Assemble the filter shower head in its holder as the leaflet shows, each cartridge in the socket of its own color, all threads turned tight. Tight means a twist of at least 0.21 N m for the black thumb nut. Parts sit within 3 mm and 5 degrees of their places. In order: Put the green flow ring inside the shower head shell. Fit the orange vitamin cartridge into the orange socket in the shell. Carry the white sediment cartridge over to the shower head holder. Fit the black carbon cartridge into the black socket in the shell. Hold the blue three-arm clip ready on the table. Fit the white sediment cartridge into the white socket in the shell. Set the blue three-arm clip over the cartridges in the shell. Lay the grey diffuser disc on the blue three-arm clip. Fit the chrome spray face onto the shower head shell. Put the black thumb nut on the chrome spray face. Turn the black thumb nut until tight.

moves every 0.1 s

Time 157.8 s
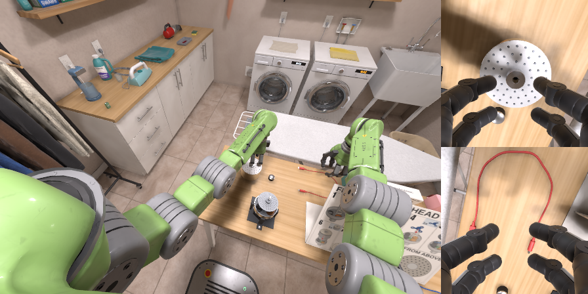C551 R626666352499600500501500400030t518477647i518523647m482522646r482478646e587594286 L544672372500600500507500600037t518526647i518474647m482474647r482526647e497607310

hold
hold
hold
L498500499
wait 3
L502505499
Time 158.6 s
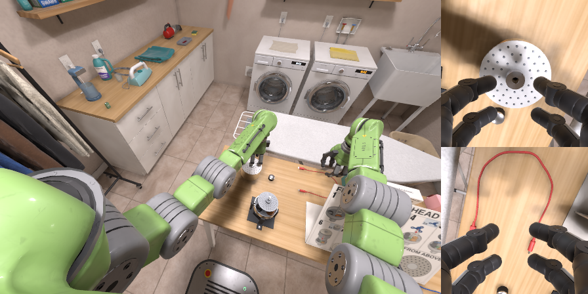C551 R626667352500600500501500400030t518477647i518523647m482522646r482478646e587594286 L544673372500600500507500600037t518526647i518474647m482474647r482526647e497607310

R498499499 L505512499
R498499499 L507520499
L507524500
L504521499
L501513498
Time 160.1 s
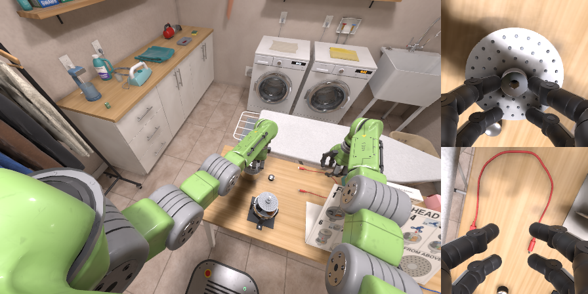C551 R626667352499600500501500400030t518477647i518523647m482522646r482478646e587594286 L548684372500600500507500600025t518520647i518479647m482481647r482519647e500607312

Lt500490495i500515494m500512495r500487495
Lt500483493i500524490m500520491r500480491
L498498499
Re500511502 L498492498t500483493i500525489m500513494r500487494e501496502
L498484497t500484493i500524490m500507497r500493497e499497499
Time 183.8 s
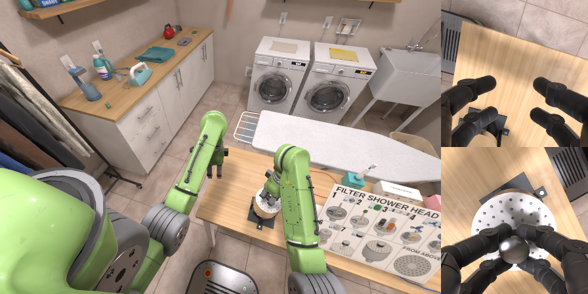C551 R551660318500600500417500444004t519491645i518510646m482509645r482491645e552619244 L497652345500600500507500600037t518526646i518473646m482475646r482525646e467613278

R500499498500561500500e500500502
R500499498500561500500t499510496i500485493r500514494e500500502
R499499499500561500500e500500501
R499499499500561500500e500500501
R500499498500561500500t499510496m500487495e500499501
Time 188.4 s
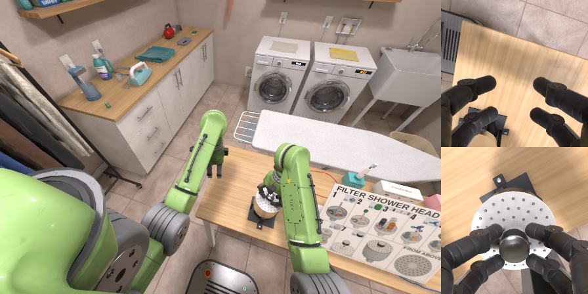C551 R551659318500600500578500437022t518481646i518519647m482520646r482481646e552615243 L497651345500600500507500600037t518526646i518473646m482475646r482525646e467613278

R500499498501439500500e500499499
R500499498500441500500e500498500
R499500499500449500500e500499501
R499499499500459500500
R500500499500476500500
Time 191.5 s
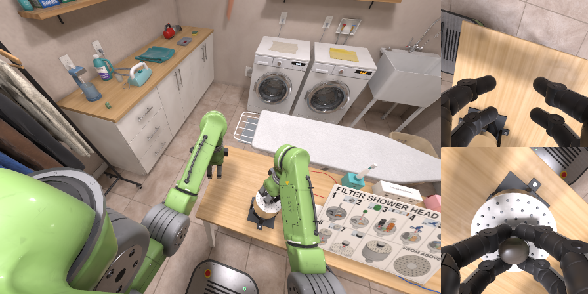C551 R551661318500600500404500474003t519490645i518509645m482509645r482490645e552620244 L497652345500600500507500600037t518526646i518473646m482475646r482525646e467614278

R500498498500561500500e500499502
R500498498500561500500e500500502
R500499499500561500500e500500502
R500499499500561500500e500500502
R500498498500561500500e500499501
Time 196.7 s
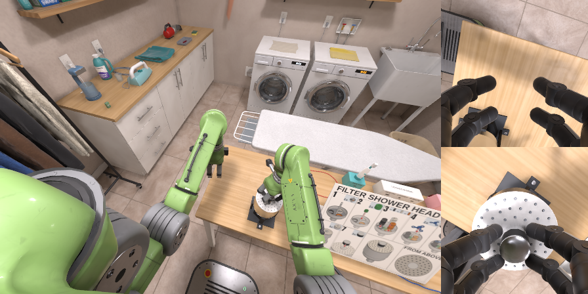C551 R551659318500600500594500533023t518481647i518519646m482519646r482481647e552611242 L497650345500600500507500600037t518526646i518473646m482475646r482525646e467612278

R500500499500496500500
hold
hold
R499499498500502500500t500505500i500496500m500495500r500506500e500504501
R499499499500503500500
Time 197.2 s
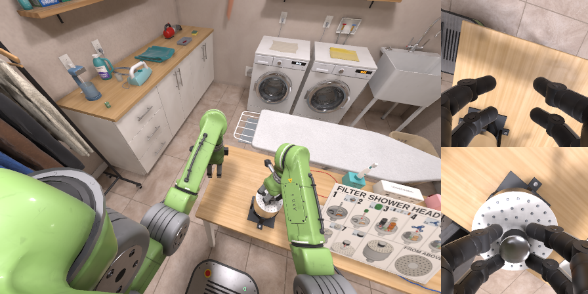C550 R551659318500600500594500535021t518482647i518519646m482518647r482482647e552611242 L497650345500600500507500600037t518526646i518473646m482475646r482525646e467612278

R500499499500503500500t500505500i500496500m500495500r500506500
R500499499500503500500t500505500i500495500m500495500r500505499
R500500499500503500500
R500500499500505500500t500501500i500499500m500499500r500501500
R500500499500517500500t500504498i500494497m500494497r500507497
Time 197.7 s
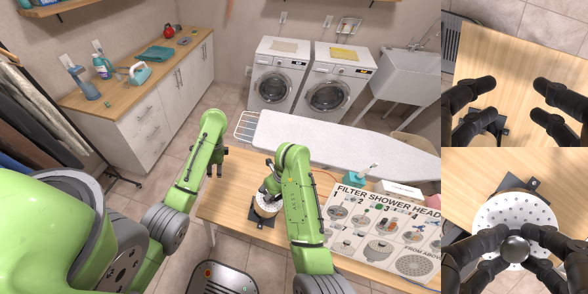C551 R551658318500600500596500529011t518487647i518514647m482513647r482488647e552611243 L497650345500600500507500600037t518526646i518473646m482475646r482525646e467612278

R500500499500531500500t500510495i500487494m500486494r500515494
R500499499500545500500t500513494i500483493m500482492r500518492
R500499499500555500500t500513495i500483493m500482492r500518492
R500499499500560500500t500512495i500483493m500482492r500518492
R500498498500561499500
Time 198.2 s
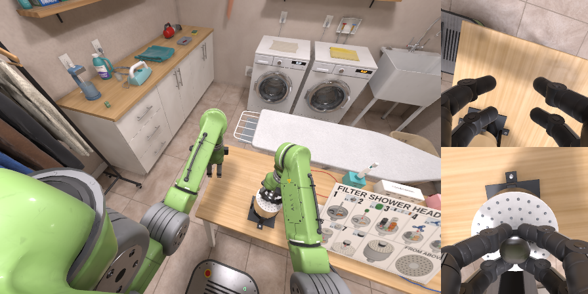C551 R551659318499600500586501449004t519491646i518511645m482510646r482492646e552616243 L497650345500600500507500600037t518526646i518473646m482475646r482525646e467612278

R500498498500561499500r500517492e500507502
R499499499500561500500t499510495i500485493m500485493r500516492e500501501
R500499499500561500500t499509496i500487494m500486494r500514493e500498501
R500499499500561500500t499508497i500488495m500488495r500513494e500498501
R500499499500560500500
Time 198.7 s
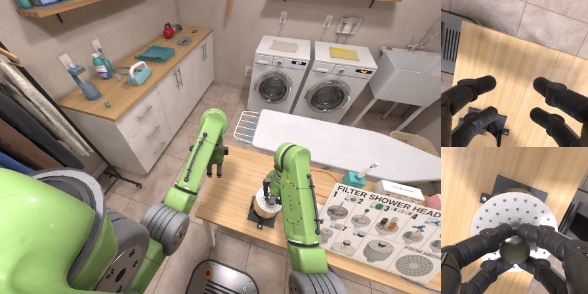C551 R551659318500600500492500400005t519491646i518511646m482510646r482492646e552618244 L497650345500600500507500600037t518526646i518473646m482475646r482525646e467612278

R500499498500560500500t499507497i500489496m500488495r500512495e500501501
R500499499500561500500t499507497i500490496m500489495r500511495e500498501
R499499499500561500500t499506497i500491496m500490496r500510496e500498501
R499499498500561500500i500492496m500491496r500509496e500500501
R500499498500561500500t499505498i500493497m500492497r500508497e500499501
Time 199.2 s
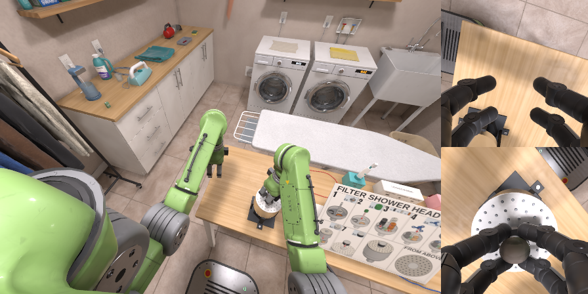C551 R551659318500600500412500453006t519490646i518511646m482510646r482491646e552619244 L497650345500600500507500600037t518526646i518473646m482475646r482525646e467612278

R500499499500561500500r500509496e500499501
R500499499500561500500t499506497i500491496m500490496r500510495e500499501
R499499499500561501500t500507497e500499501
R500499499500561501500i500491497e500500501
R500499498500561500500i500490496m500489495r500511495e500500501
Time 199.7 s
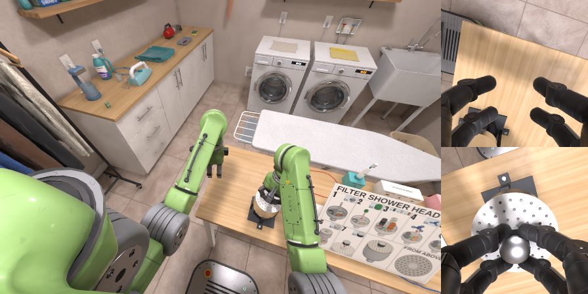C551 R551659318500600500426500567006t519490646i518511646m482510646r482491646e552619244 L497650345500600500507500600037t518526646i518473646m482475646r482525646e467613278

R499499499500561500500t499508497i500489496m500488495r500512495e500500501
R499499499500561500500e500500501
R500499499500561500500t499507497m501489495e500500501
R500499499500561500500
R500499499500559500500t499506497i501491496m501490496r501510496
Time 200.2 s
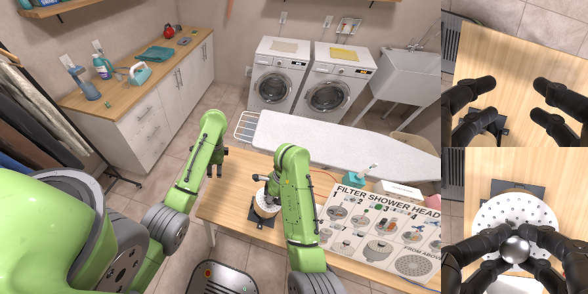C551 R551659318500600500527500596005t519490646i518511646m482510646r482491646e552620244 L497650345500600500507500600037t518526646i518473646m482475646r482525646e467612278

R499499499500551500500i501492496m501491496r501509496e500507502
R499499499500540500500t499505498i501492497
R500499498500523500500i501492497m501491496r501509496
Ri501492497m501491496r501509496
Rt499505498i501494498m501493497r501507497
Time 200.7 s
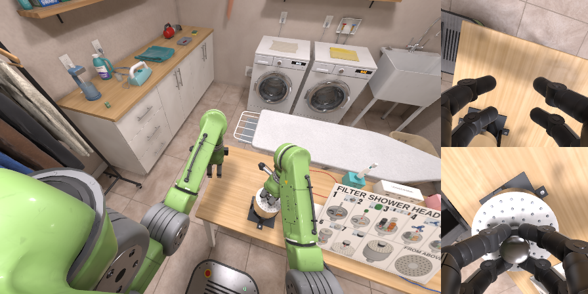C551 R551659318500600500576500565006t519490646i518512646m482510646r482491646e552622245 L497650345500600500507500600037t518526646i518473646m482475646r482525646e467612278

Ri501494498m501493497r501507497
Rt500503498i501495498m501495498r501505498
R500499499500499500500t500501499i500498499m500498499r500502499
R500499499500498500500t500499500i500501500m500501500r500499500
R499499499500497500500t500499500i500501500r500499500
R499499499501496500500t500498500i500502500m500502500r500498500
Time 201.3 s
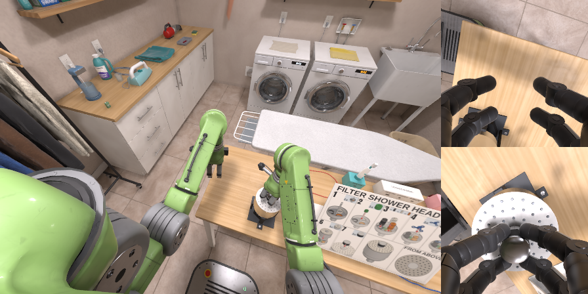C551 R551659318500600500575500567009t519489646i518513646m482512646r482489646e552622245 L497650345500600500507500600037t518526646i518473646m482475646r482525646e467612278

R500499499501490500500t500497500i500502500m500502500r500498500
R500500499500481500500t500493500i500506500m500506500r500493500
R500500499500464500500t499492500i500507500m500508500r500492500
R499499499500449500500m500508500r500493500
R500500498500442500500t500498500i500502500m500504500r500497500
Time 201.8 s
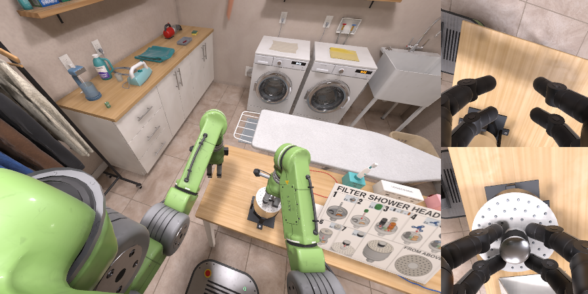C551 R551659318500600500533500595024t518480646i518520646m482519646r482482646e552620244 L497650345500600500507500600037t518526646i518473646m482475646r482525646e467612278

R500499499500440500500t500501500i500499500m500500501
R500500499500439500500m500499500
R500499499500439500500
R500500498500439500500e500497499
R500499499500440500500e500501500
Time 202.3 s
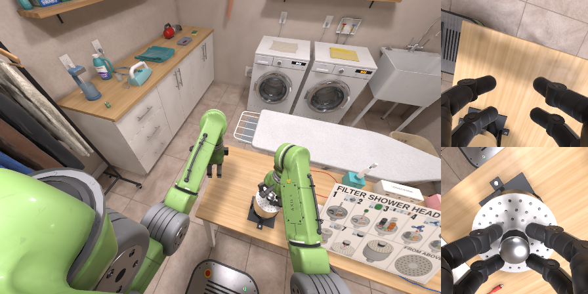C551 R551659318500600500438500579022t518481646i518519646m482519646r482481646e552616243 L497650345500600500507500600037t518526646i518473646m482475646r482525646e467612278

R500500499500440500500e500501501
R500499499500439500500e500499501
R500500499500439500500e500500500
R499499499501440500500e500501501
R499499499501439500500e500500500
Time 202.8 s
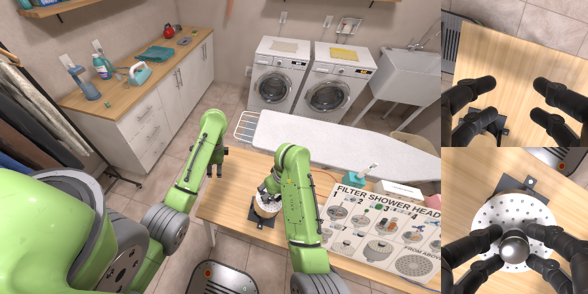C551 R551659318500600500405500469022t518481646i518519646m482519646r482481646e552615243 L497650345500600500507500600037t518526646i518473646m482475646r482525646e467612278

R500500498500439500500e500499500
R500500499500439500500e500500501
R500499499500439500500e500501501
R500499499501439500500e500500500
R500499499501439500500e500500500
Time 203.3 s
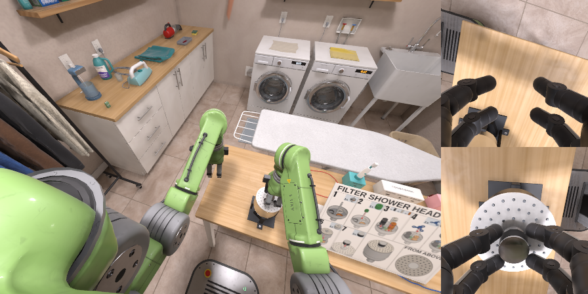C551 R551659318499600500486500401022t518481646i518519646m482519646r482481646e552615243 L497650345500600500507500600037t518526646i518473646m482475646r482525646e467612278

R500500499500440500500e500500501
R500499499500442500500e500501501
R500499499501456500500
R500500499501472500500
R500500498500487500500
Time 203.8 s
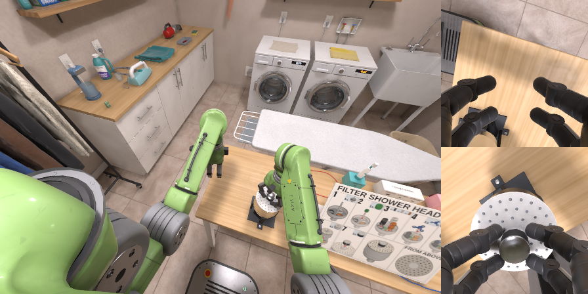C551 R551659318499600500564501423022t518481646i518519646m482519646r482481646e552615243 L497650345500600500507500600037t518526646i518473646m482475646r482525646e467612278

hold
hold
hold
R499499499500501500500t500504500i500496500m500496500r500504500
R499499499500502500500
R500499499500503500500i500496500m500496500r500504500
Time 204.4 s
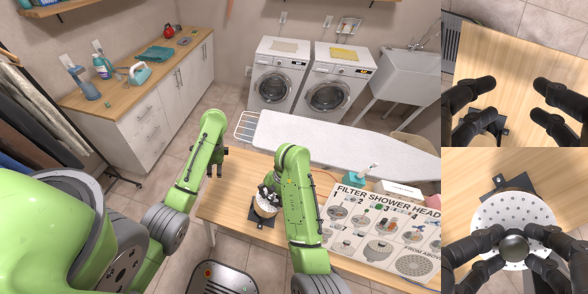C551 R551659318499600500569500427017t518484646i518517646m482517646r482483646e552615243 L497650345500600500507500600037t518526646i518473646m482475646r482525646e467612278

R500500499500503500500t500504500i500496500m500495500r500504500
R500500499500503500500t500499500i500495500r500504500
R500499499500504500500i500500501m500496500r500504500
R500499499500511500500t500501500i500499500m500499500r500501500
R500499499501520500500t500510497i500488495m500489495r500511495
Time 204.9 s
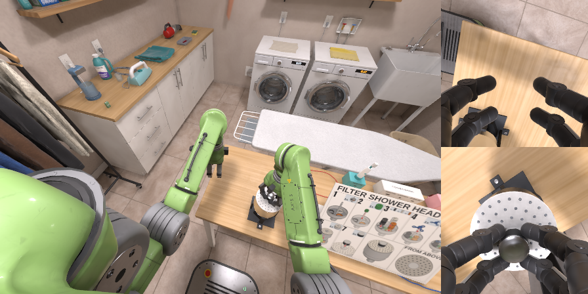C551 R551659318499600500561500421015t518484646i518514647m482512647r482487647e552615243 L497650345500600500507500600037t518526646i518473646m482475646r482525646e467612278

R500500499500532500500t500516494i500480490m500481491r500519491
R500500499500541500500
R500499499500546499500t500515493i500479489m500482490r500519490
R500498499500548500500t500516492i500476487m500479489r500520489e500502502
R500498499500548500500t499519491i500472485m500477487r500523487
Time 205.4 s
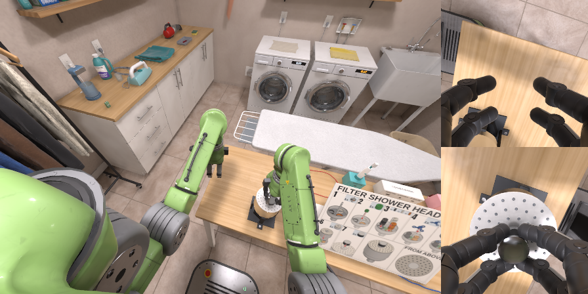C551 R551659318500600500492500400007t519489645i518511645m482508644r482492644e552619244 L497650345500600500507500600037t518526646i518473646m482475646r482525646e467612278

R500498499500548500500t499521489i500469482m500474485r500526485e500499502
R500498499500548500500t499523487i500467479m500472482r500529481e500498502
R500498499500547500500r500529482e500497501
R500498499500547500500m500473483e500500502
R500498498500548500500m500474483r500528482e500499502
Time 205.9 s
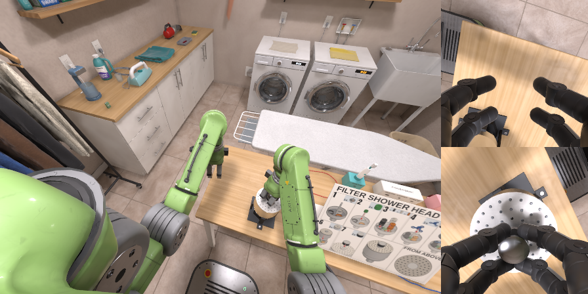C551 R551660318500600500419500441006t520490645i518511645m482506644r482493644e552620244 L497651345500600500507500600037t518526646i518473646m482475646r482525646e467613278

R500498498500548500500e500498501
R500498499500548500500e500498501
R500498499500548500500t498520489i500470482m500477486r500525485e500499502
R500498498500548500500t498515492i501476487m501484491r501518490e500499502
R499498498500548500500e500500502
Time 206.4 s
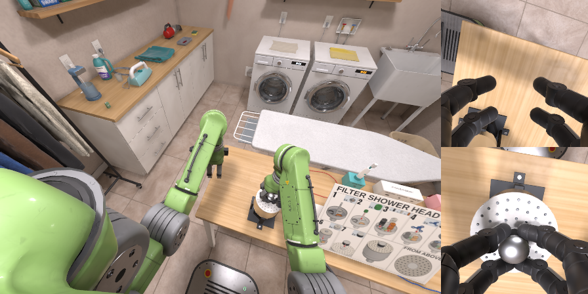C551 R551660318500600500403500525006t519489645i518511645m482506644r482493644e552620244 L497651345500600500507500600037t518526646i518473646m482475646r482525646e467613278

R499498498500548500500r501518490e500500502
R499498498500548500500t499516492i501476487r501518491e500498501
R500498498500548500500t499519490i501472484m501480489r501521488e500498501
R500498499500548500500t499522488i501470482m501477487r501523486e500499502
R499498499500547500500t499524486i501467479m501474484r501525484e500500502
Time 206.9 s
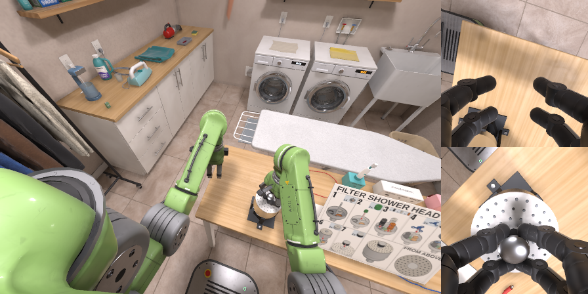C551 R551660318500600500456500590007t519488645i518511645m482506644r482495644e552620244 L497651345500600500507500600037t518526646i518473646m482475646r482525646e467613278

R499498499500538500500i501467479m501475484r501525484e500499501
R499498499500527500500i501467479m501475484r501525484
R499498498500515500500t499523488m500473482r500527482
hold
hold
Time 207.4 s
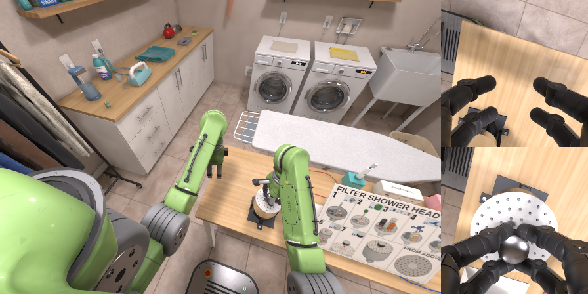C551 R551660318500600500496500600002t520492644i518510645m482505643r482495644e551620244 L497651344500600500507500600037t518526646i518473646m482475646r482525646e467613277

hold
Rt498516491i500471483m500477485r500523485
Rt499503497i500487493m500492495r500508495
Rt499488502i500507500m500512502r500488502
Rt499483502i500515501m500520503r500480503
R499497498t499482503i500517502m500522503r500477503
Rt498486502i500514502m500515502r500479502
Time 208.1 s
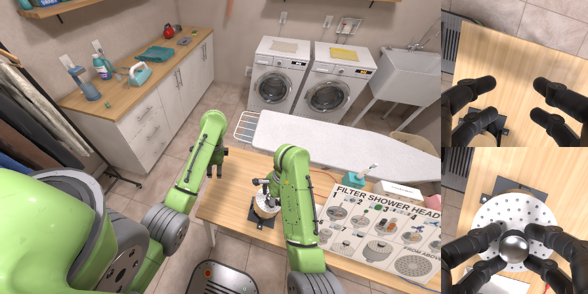C551 R551660318500600500497500600028t520477646i518521646m482520646r482480646e552620244 L497651344500600500507500600037t518526646i518473646m482475646r482525646e467613277

Rt499496501i500505501m500505501r500493501
Rt499501500r500501500
R501497500t500503500i500498500
R500491499m500499500
R500480499
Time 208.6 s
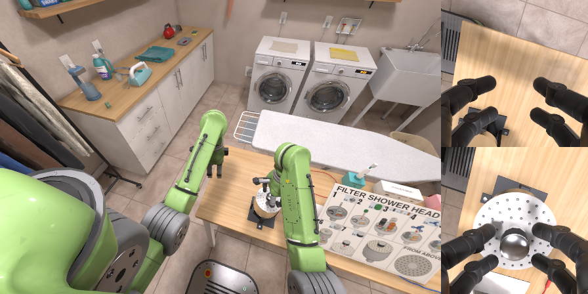C551 R551658318500600500497500600036t519474647i518525647m482526647r482474647e552619244 L497651345500600500507500600037t518526646i518473646m482475646r482525646e467613278

R501468499t500501500
R510467507
R525478518
R537488528
R541494532
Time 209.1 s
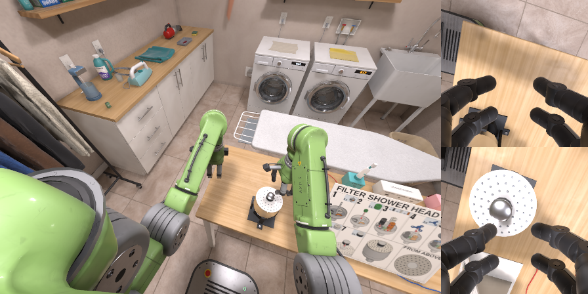C550 R559646324500600500497500600034t519475647i518525647m482525647r482475647e555609253 L497651345500600500507500600037t518526646i518473646m482475646r482525646e468613278

R540497531
R537498528
R530498521e513492522 Le500501500
R520498514e509492514 Le500502501
R510498507e505497508
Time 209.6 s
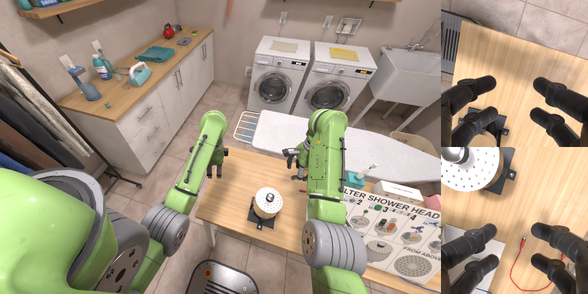C551 R577645338499600499497501600034t519475647i518525647m482525647r482475647e561605266 L497651344500600500507500600037t518526646i518473646m482475646r482525646e467614277

R504499502e502501504
hold
hold
hold
hold
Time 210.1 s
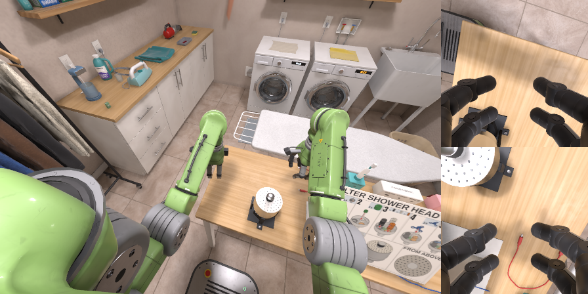C551 R579645339500600500497500600034t519475647i518525647m482525647r482475647e562605267 L497651345500600500507500600037t518526646i518473646m482475646r482525646e467614278

hold
hold
hold
hold
hold
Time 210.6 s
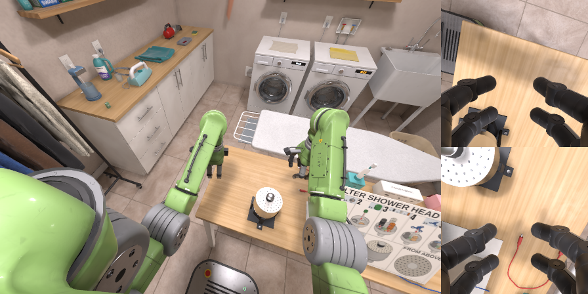C551 R579645339500600500497500600034t519475647i518525647m482525647r482475647e562605267 L497651345500600500507500600037t518526646i518473646m482475646r482525646e467614278

done
